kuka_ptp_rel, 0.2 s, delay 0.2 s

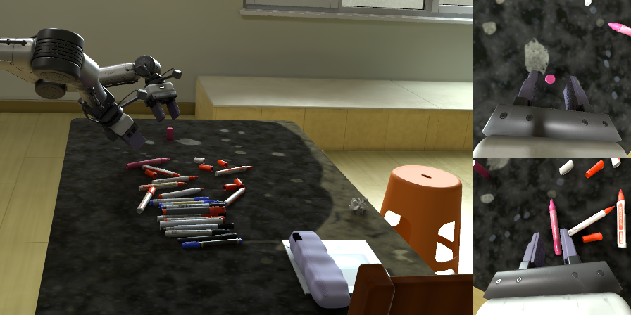R joints 97 25 -123 107 -145 44 88, 569 -43 80, 60 32 -73, 47 -89 0, 30. L joints 49 30 -33 73 -110 73 -38, 681 233 79, 36 -54 -76, -83 -56 0, 48. Torso joints 237. Base. Camera 499 -1872 654, 18 93 -32, 98 -17 6

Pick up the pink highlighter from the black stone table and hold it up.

R: PTP_REL {A1 -2.88, A2 -0.05, A3 0.40, A4 -1.36, A5 -2.54, A6 -0.03, A7 0.31}
